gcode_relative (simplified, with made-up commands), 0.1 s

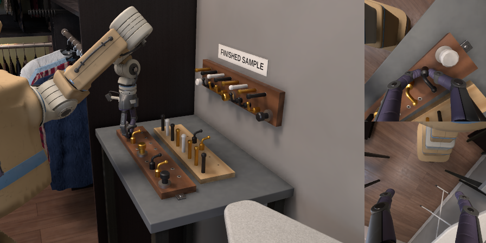R 324 -123 1105, 0 0 -100, 0 100 0, 126, tips 0 -74 146, 0 74 147. L 43 558 899, 1 -3 -100, -31 95 -4, 10, tips 0 13 144, 0 -14 146. Base. Camera 919 -323 1423, -55 75 -36, 81 59 1

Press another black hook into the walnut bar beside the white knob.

T2 G91 G1 X-0.4 Y0.5 Z2.0 A0.0 B0.0 C0.0 S13.7
T2 M100 (thumb) 0.0 2.7 0.1
T2 M100 (index) 0.0 -2.0 0.2
